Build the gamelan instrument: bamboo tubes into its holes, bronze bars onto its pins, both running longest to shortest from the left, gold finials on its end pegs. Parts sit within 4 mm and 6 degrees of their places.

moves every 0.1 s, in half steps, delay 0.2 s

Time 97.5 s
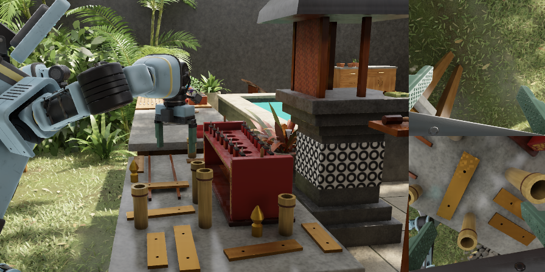C513 R479573532500600501581501442110e447522461 L348580668499600500418499558110e272537668

hold
R500494500e502500499 L500494500e503510501
R500480500e497480499 L500480500e507518503
R500464500502500499500e496464498 L500462500502500499500e511518502
R500452500e499458498 L500450500e514508500
R500446500e502458499 L500446500e515496497
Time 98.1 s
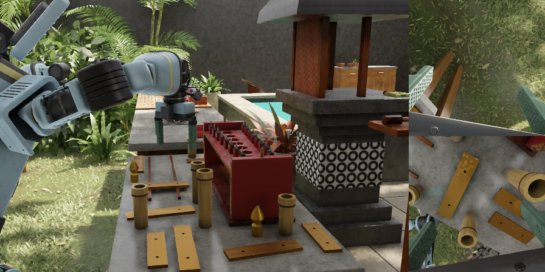C513 R479570532500600501581501442110e447520461 L348577668500600500418499558110e273539668

R500452500e503462501 L500454500e514490495
R500458500e503466501 L500460500e511488495
R500464500e504470499 L500464500e513492494
R500474500e507472500 L500474500e510494490
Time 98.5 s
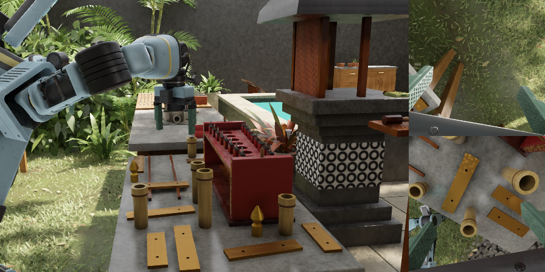C513 R479559532500600502581501442110e447511461 L348565668500600501418499558110e276539668

R501490502498500501500e506482501 L502492499498500501500e507502493
L500504500e503506498
hold
hold
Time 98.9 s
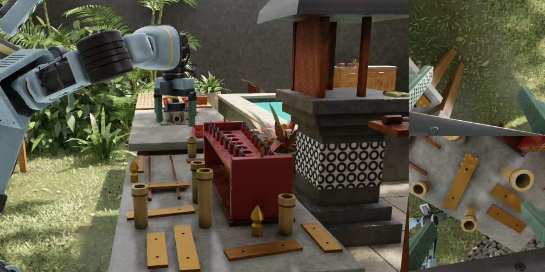C513 R479555532500600501581501442110e448505461 L348562668499600500418499558110e278538666

R499498498 L500496500
hold
B503501495
B510503486
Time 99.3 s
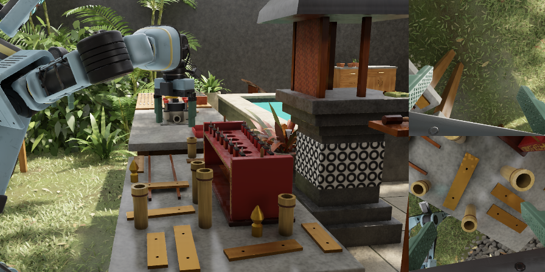C513 R479555532500600501581501442110e448506461 L348562668499600500418499558110e278538666

B518505474
B526506463
B533508454
B539509445
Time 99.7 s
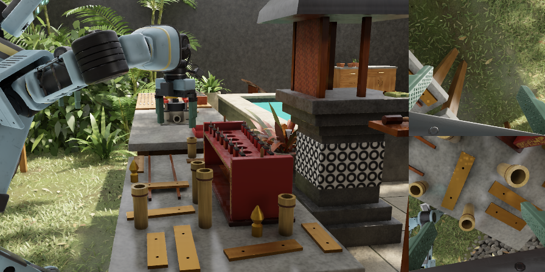C513 R480555528500600501578501437110e446506460 L357561672500600501422499562110e285538672

B545510437
B549511431
B552511427
B554511424
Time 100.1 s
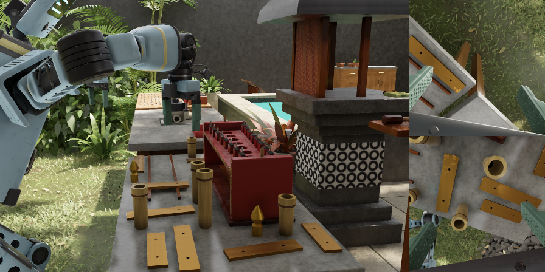C513 R485555517500600501566501425110e439506456 L389561681500600501434499575110e315538692

B555511422
B554511423
B553511425
B551511428
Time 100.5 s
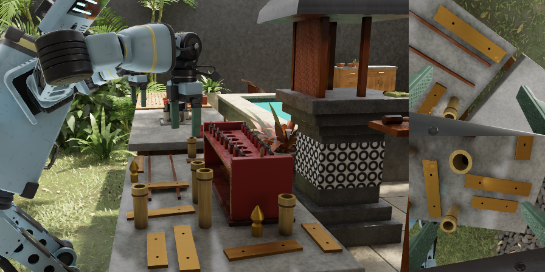C513 R487555502500600501546501411110e429506453 L432562684500600500453499588110e363538711

B547510432
B543509439
B537509447
B531508456
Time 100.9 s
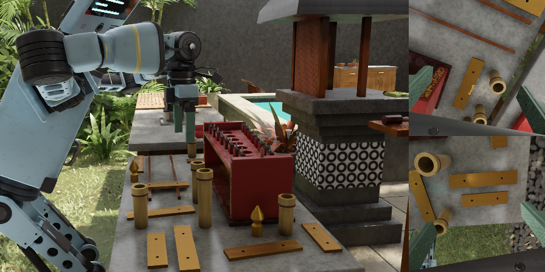C513 R487555488500600501526501403110e419506453 L472562677499600501473499596110e411538719

B524506466
B516504477
B508502488
hold
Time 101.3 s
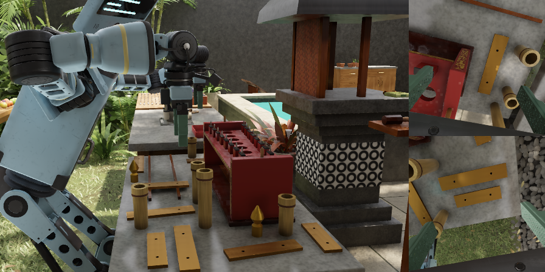C513 R485555480500600501514501401110e413506454 L494562669499600501486499599110e442538718

hold
hold
hold
hold
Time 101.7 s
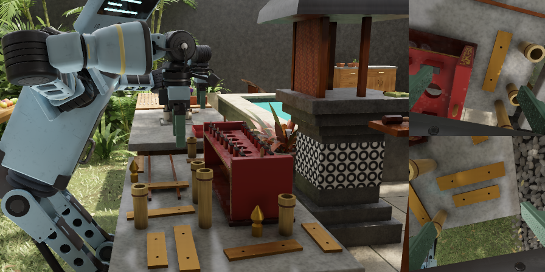C513 R484555479500600501513501401110e412506454 L495561668500600501487499599110e447538718

L506498505
L514496513501500497500e496484505
L531502527501500494500e492472510
L550512544500500493500e487464516
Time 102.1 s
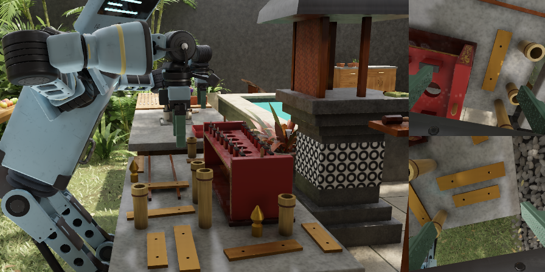C513 R485555479500600501513501401110e412506454 L497561669500600501487499599110e446538718

L565522555502500492500e489466512
L573524564502500489460e496480505
L577526566501500487500
L577530566502500489500
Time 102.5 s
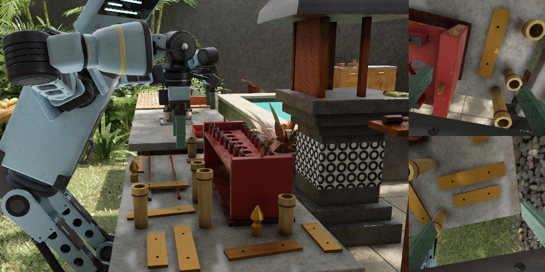C513 R485555479500600501513501401110e412506454 L508564679505600502487499599110e445531720

L577530566502500489500
L577532566501500487500
L577530566501500487500
L576530564502500489500
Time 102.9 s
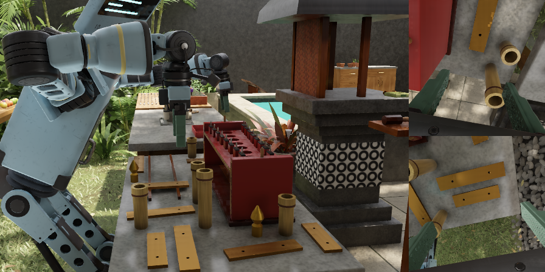C513 R485555479500600501513501401110e412506454 L525571694513599502487500599070e446532719

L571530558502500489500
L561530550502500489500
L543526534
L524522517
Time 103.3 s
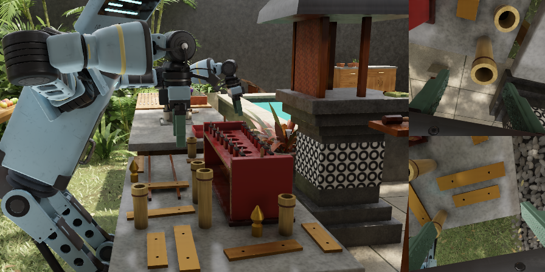C513 R485555479500600501513501401110e412506454 L541577707521598503487500599070e452534712

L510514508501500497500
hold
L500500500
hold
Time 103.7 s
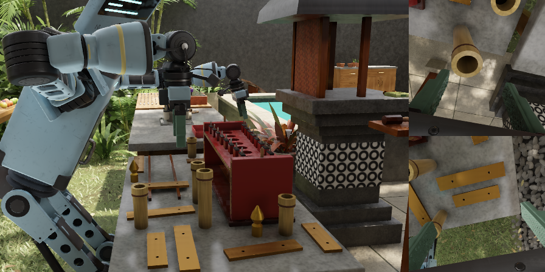C513 R485555479500600501513501401110e412506454 L545581711523597503487500599070e456535707

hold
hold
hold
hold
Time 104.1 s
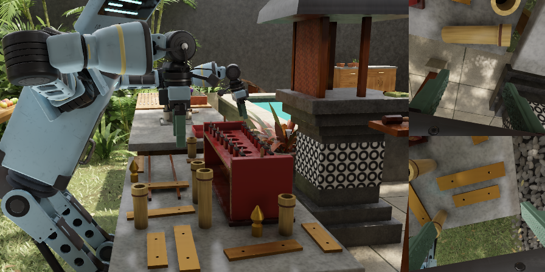C513 R485555479500600501513501401110e412506454 L545581711524597503487500599070e456535708

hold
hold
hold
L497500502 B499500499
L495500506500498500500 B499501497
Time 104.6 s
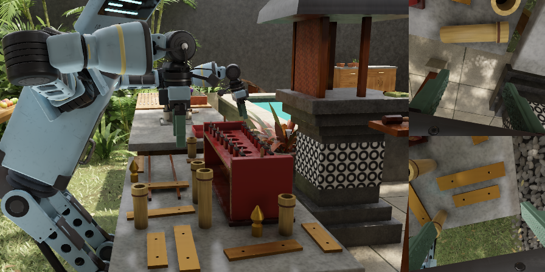C513 R485555479500600501513501401110e412506454 L545581711524597503487500599070e456535708

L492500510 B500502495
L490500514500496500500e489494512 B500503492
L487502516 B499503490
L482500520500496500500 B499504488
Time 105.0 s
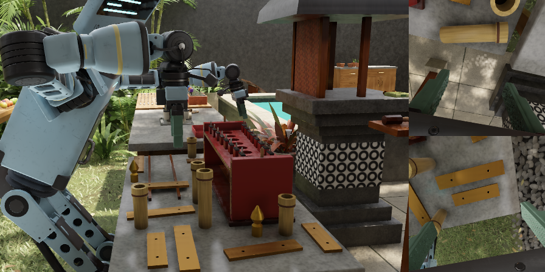C513 R483555478500600501512501401110e410506454 L545581711524597503487500599070e455535709

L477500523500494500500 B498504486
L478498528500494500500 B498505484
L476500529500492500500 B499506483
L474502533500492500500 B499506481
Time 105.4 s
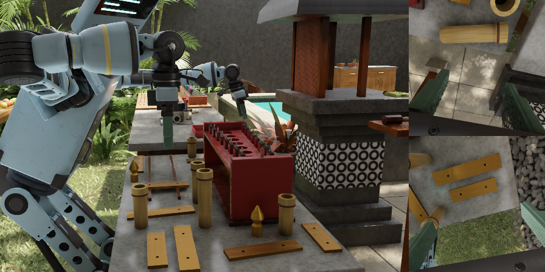C513 R478555476500600501508501400110e404506455 L545581711524597503486500599070e455535712

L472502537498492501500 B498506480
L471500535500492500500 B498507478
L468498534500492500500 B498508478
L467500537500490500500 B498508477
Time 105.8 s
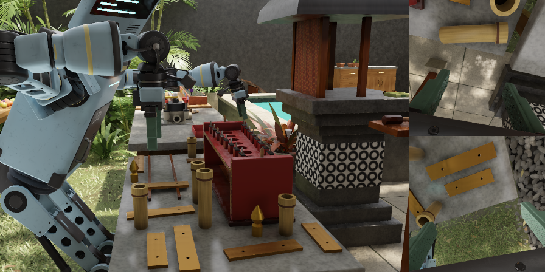C513 R471555474500600501503501400110e395506456 L545581711524597503486500599070e456536717

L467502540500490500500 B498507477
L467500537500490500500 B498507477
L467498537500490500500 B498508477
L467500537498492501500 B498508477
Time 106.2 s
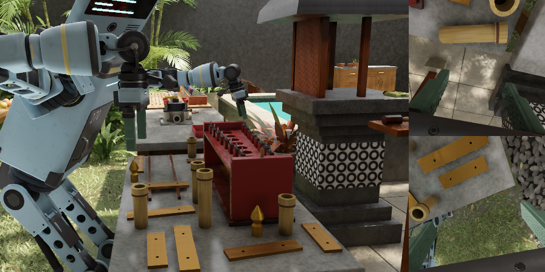C513 R459555471501600501495501400110e384506458 L545581711524597504486500599070e456537722

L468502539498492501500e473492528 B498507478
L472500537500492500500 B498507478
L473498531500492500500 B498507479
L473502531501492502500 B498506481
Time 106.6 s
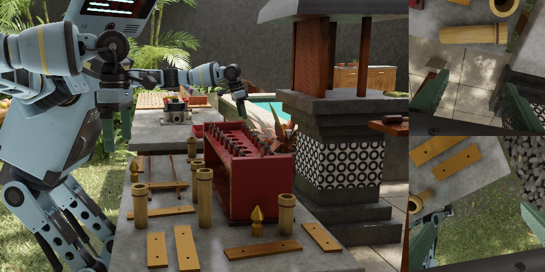C513 R451555469501600501489501401110e374506462 L545581712523597503486500599070e457536727

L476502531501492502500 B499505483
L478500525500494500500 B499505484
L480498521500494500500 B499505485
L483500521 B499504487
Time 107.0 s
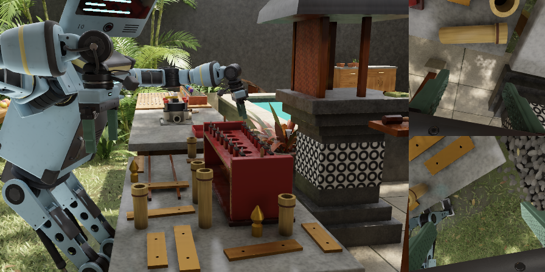C513 R441555467501600501482501402110e365506465 L545581711523597504486500599070e458536730

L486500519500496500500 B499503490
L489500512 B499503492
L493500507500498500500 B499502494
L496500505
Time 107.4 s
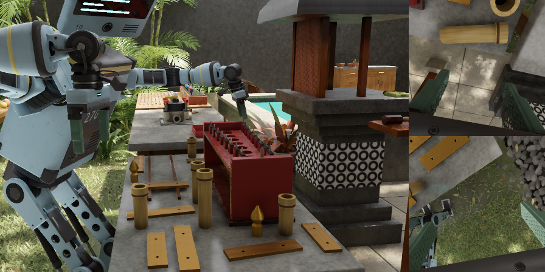C513 R436555467501600501479501402110e359506467 L545581711523597504486500599070e459535732

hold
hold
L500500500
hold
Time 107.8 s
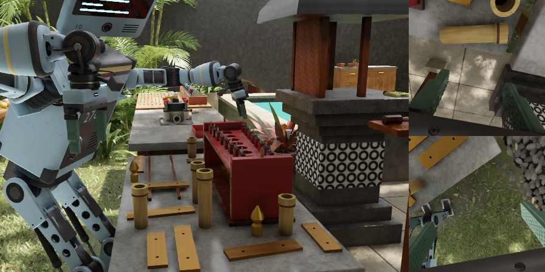C513 R434555467501600501478501403110e357506468 L545581711523597504487500599070e459535732

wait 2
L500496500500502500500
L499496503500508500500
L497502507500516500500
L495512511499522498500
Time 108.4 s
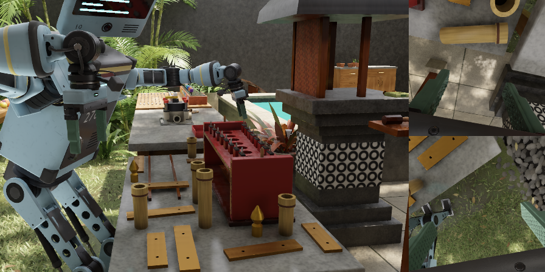C513 R434555467501600501478501403110e357506468 L545581711523597503487500599070e459535733

L495520513501530497500
L494526516501536497490
L494528516499536498500
L494528516499536498500
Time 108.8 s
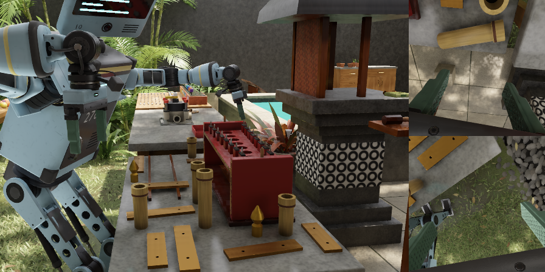C513 R434555467501600501478501403110e357506468 L544582713524597500500500600070e457536734

L493528515501536497500
L491528516501536497500
L491528516499536498500
L494528516499536498500
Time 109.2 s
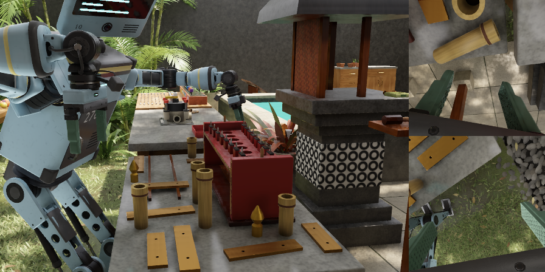C513 R434555467501600501478501403110e357506468 L543589717525597492531500595060e454537736

L494528516499536498500
L491528516500538500500
L491528516500538500500
L491528516499536498500
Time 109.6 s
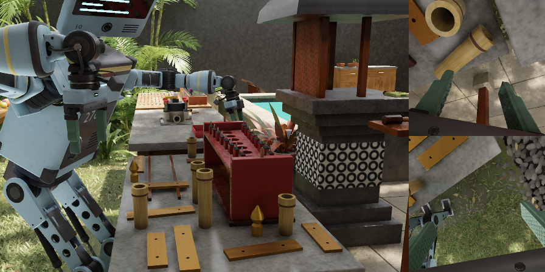C513 R434555467501600501478501403110e357506468 L541595720523596484556500583060e452539737

L491528516499536498500
L491528516499536498500
L493526515499534498500e510502493
L493524515501532497500e508502494
